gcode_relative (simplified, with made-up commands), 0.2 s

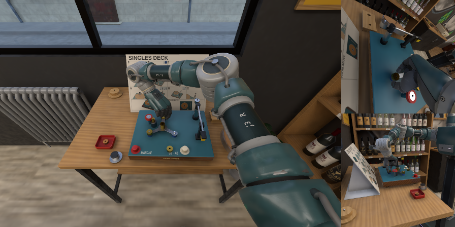R 567 -104 882, 0 -1 -100, -80 -60 0, 18, tips 15 24 124, 15 69 125, 7 45 64, -10 42 57, -22 41 52. Base. Camera 133 -23 1343, 68 -18 -71, -26 -97 0

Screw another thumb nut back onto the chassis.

G91 G1 X-0.2 Y-1.3 Z1.0 A0.0 B0.2 C22.1 S18.1
M100 (middle) -0.5 -1.2 4.4
M100 (ring) 0.1 -0.9 3.6
M100 (little) -0.2 -0.8 4.7
